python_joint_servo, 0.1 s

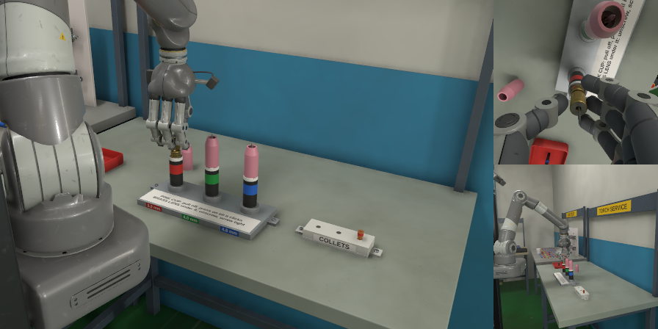R joints -69 20 -48 115 2 62 150, 471 211 150, 0 0 -100, -91 -41 1, 22, tips 0 -22 176, 30 15 178, 0 23 179, -30 16 178. Torso joints 716. Camera -243 -601 570, 70 58 -41, 65 -76 3
arm.servo_j([-1.199, 0.354, -0.839, 2.006, 0.034, 1.083, 2.620])
arm.gripper.move(0.022)
arm.move_thumb(0.000, -0.022, 0.176)
arm.move_index(0.030, 0.015, 0.178)
arm.move_middle(0.000, 0.023, 0.179)
arm.move_ring(-0.030, 0.016, 0.178)
torso.move(0.716)

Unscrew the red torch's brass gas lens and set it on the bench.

arm.servo_j([-1.147, 0.336, -0.772, 2.005, 0.001, 1.073, 2.387])
arm.gripper.move(0.001)
arm.move_thumb(0.000, 0.006, 0.163)
arm.move_index(0.030, 0.003, 0.172)
arm.move_middle(0.000, 0.004, 0.172)
arm.move_ring(-0.030, 0.004, 0.172)
